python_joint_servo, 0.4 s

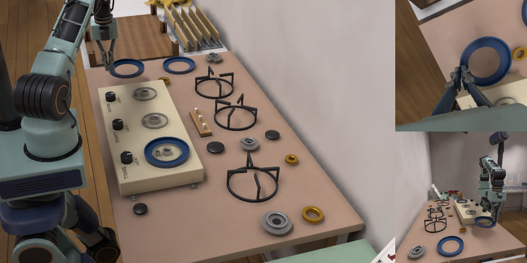R joints -62 61 21 58 -21 63 -4, 240 624 93, 0 1 -100, 100 -8 0, 3. Torso joints 398. Base. Camera 125 -1054 966, 22 78 -59, 96 -27 0
arm.servo_j([-1.075, 1.073, 0.368, 1.005, -0.360, 1.108, -0.069])
arm.gripper.move(0.003)
torso.move(0.398)
base.move(0.000, 0.000, 0.000)

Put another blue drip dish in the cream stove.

arm.servo_j([-0.976, 0.835, 0.356, 1.344, -0.311, 1.013, 0.045])
arm.gripper.move(0.000)
